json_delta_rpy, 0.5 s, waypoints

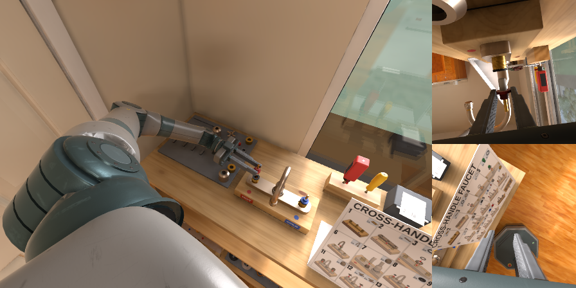R 463 -276 407, 0 0 -100, -82 -58 0, 40. L 541 290 143, 24 -96 -17, 97 24 0, 28. Base. Head 47 48. Camera 108 59 815, 45 49 -75, 73 -68 0

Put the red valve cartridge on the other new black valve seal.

{"right": {"position": {"x": 0.0, "y": -0.1, "z": -0.1}}, "left": {"position": {"x": 0.5, "y": -3.4, "z": -4.1}, "rotation": {"roll": 0.0, "pitch": 0.1, "yaw": 0.4}, "grip": 0.14}, "base": {"forward": 0.0, "left": 0.1, "turn_left": 0.0}}
